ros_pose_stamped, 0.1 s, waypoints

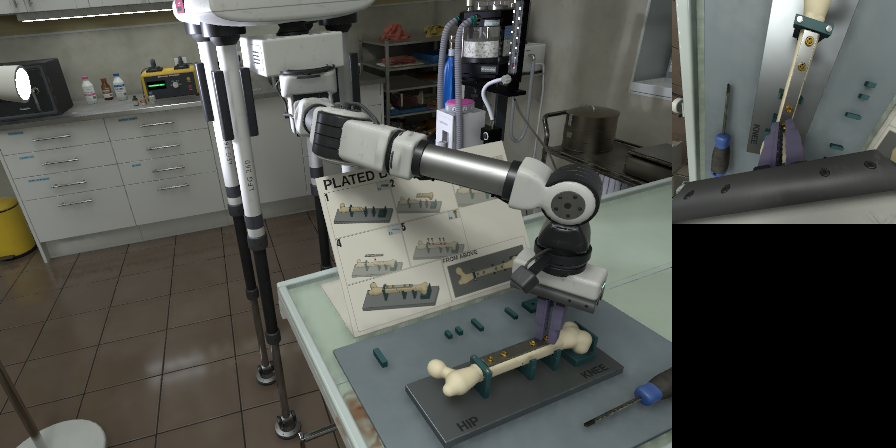R 908 83 88, 0 0 -100, -92 -39 0, 7. Base. Camera 1256 -398 552, -82 35 -45, 43 90 -7
pose: {position: {x: 0.9085, y: 0.0827, z: 0.0879}, orientation: {x: -0.835, y: 0.550, z: 0.000, w: 0.003}}
gripper: {position: 0.0065}
base: {forward: 0.0000, left: 0.0000, turn_left: 0.000}

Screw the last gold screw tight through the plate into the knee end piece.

pose: {position: {x: 0.9084, y: 0.0815, z: 0.0883}, orientation: {x: -0.835, y: 0.550, z: 0.000, w: -0.002}}
gripper: {position: 0.0166}
base: {forward: 0.0002, left: 0.0004, turn_left: 0.000}
